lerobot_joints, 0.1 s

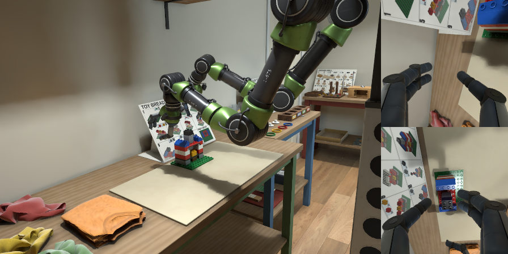R joints -21 28 92 -14 -82 -162, 646 -31 1024, 1 0 -100, -100 0 -1, 46, tips 0 -32 146, 12 31 147, -12 31 147. L joints -3 19 98 3 -110 5, 672 180 989, 72 -4 -69, -69 -4 -72, 45, tips 0 31 146, 12 -30 147, -12 -31 147. Torso joints 676. Base. Camera -192 996 1317, 62 -74 -26, -77 -63 -4
{"right_j1.pos": -21.1, "right_j2.pos": 28.4, "right_j3.pos": 92.2, "right_j4.pos": -13.7, "right_j5.pos": -82.2, "right_j6.pos": -161.6, "right_grip.pos": 37, "right_thumb_x.pos": 0.0, "right_thumb_y.pos": -31.9, "right_thumb_z.pos": 145.8, "right_index_x.pos": 11.5, "right_index_y.pos": 31.1, "right_index_z.pos": 147.4, "right_middle_x.pos": -11.5, "right_middle_y.pos": 31.4, "right_middle_z.pos": 147.4, "left_j1.pos": -3.5, "left_j2.pos": 18.6, "left_j3.pos": 98.4, "left_j4.pos": 3.2, "left_j5.pos": -110.4, "left_j6.pos": 4.9, "left_grip.pos": 35, "left_thumb_x.pos": 0.0, "left_thumb_y.pos": 31.4, "left_thumb_z.pos": 145.8, "left_index_x.pos": 11.5, "left_index_y.pos": -30.2, "left_index_z.pos": 146.7, "left_middle_x.pos": -11.5, "left_middle_y.pos": -30.6, "left_middle_z.pos": 146.6, "t1.pos": 675.8, "forward.pos": 0.0, "left.pos": 0.0, "turn_left.pos": 0.0}

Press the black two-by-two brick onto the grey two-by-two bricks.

{"right_j1.pos": -15.8, "right_j2.pos": 23.0, "right_j3.pos": 103.6, "right_j4.pos": -10.4, "right_j5.pos": -87.5, "right_j6.pos": -167.2, "right_grip.pos": 36, "right_thumb_x.pos": 0.0, "right_thumb_y.pos": -31.9, "right_thumb_z.pos": 145.9, "right_index_x.pos": 11.5, "right_index_y.pos": 30.6, "right_index_z.pos": 147.3, "right_middle_x.pos": -11.5, "right_middle_y.pos": 30.5, "right_middle_z.pos": 146.5, "left_j1.pos": -3.5, "left_j2.pos": 18.6, "left_j3.pos": 98.3, "left_j4.pos": 3.2, "left_j5.pos": -110.3, "left_j6.pos": 4.9, "left_grip.pos": 36, "left_thumb_x.pos": 0.0, "left_thumb_y.pos": 31.3, "left_thumb_z.pos": 145.9, "left_index_x.pos": 11.5, "left_index_y.pos": -31.0, "left_index_z.pos": 147.0, "left_middle_x.pos": -11.5, "left_middle_y.pos": -30.3, "left_middle_z.pos": 146.5, "t1.pos": 675.9, "forward.pos": 0.0, "left.pos": 0.0, "turn_left.pos": 0.0}
